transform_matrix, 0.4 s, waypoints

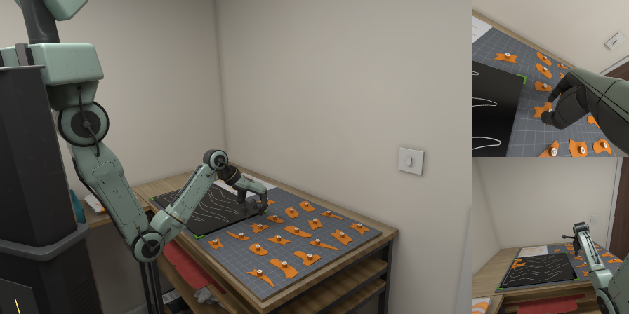R 504 -293 70, 2 -1 -100, 57 -82 2, 14, tips 20 33 149, 20 80 150, 8 53 89, -13 48 80. Base. Camera -531 -688 628, 88 38 -29, 38 -92 -7
matrix: 0.822 0.569 0.018 0.504 0.570 -0.822 -0.012 -0.293 0.008 0.020 -1.000 0.070; gripper: 0.014; thumb: 0.020 0.033 0.149; index: 0.020 0.080 0.150; middle: 0.008 0.053 0.089; ring: -0.013 0.048 0.080
base: 0.000 0.000 0.000

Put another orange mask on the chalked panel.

matrix: 0.916 0.401 0.009 0.488 0.401 -0.916 -0.025 -0.321 -0.002 0.027 -1.000 0.054; index: 0.020 0.079 0.150; middle: 0.008 0.053 0.090
